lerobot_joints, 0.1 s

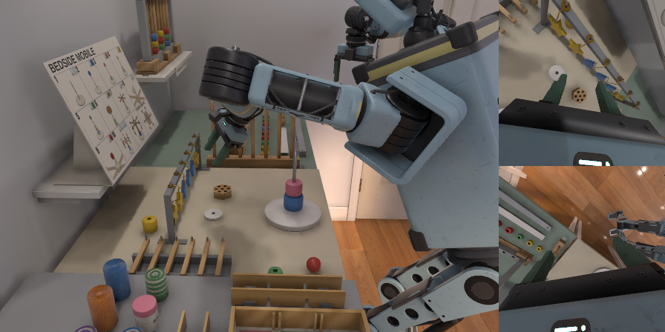R joints 148 64 -101 121 -70 98 -31, 404 -297 322, 0 0 -100, -100 3 0, 110. L joints 142 43 -124 116 -115 73 -33, 551 265 199, 48 25 -84, 84 -40 36, 55. Torso joints 403. Base. Camera -172 1002 653, 56 -70 -43, -78 -62 -1
{"right_j1.pos": 147.9, "right_j2.pos": 63.8, "right_j3.pos": -100.8, "right_j4.pos": 121.0, "right_j5.pos": -69.8, "right_j6.pos": 97.5, "right_j7.pos": -31.0, "right_grip.pos": 100, "left_j1.pos": 141.6, "left_j2.pos": 43.1, "left_j3.pos": -124.1, "left_j4.pos": 116.2, "left_j5.pos": -114.7, "left_j6.pos": 73.1, "left_j7.pos": -32.9, "left_grip.pos": 50, "t1.pos": 402.9, "forward.pos": 0.0, "left.pos": 0.0, "turn_left.pos": 0.0}

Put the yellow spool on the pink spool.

{"right_j1.pos": 147.9, "right_j2.pos": 63.8, "right_j3.pos": -100.7, "right_j4.pos": 120.9, "right_j5.pos": -69.8, "right_j6.pos": 97.6, "right_j7.pos": -31.0, "right_grip.pos": 100, "left_j1.pos": 141.7, "left_j2.pos": 54.4, "left_j3.pos": -124.0, "left_j4.pos": 112.4, "left_j5.pos": -115.2, "left_j6.pos": 58.1, "left_j7.pos": -52.2, "left_grip.pos": 50, "t1.pos": 402.8, "forward.pos": 0.2, "left.pos": 0.0, "turn_left.pos": 0.0}
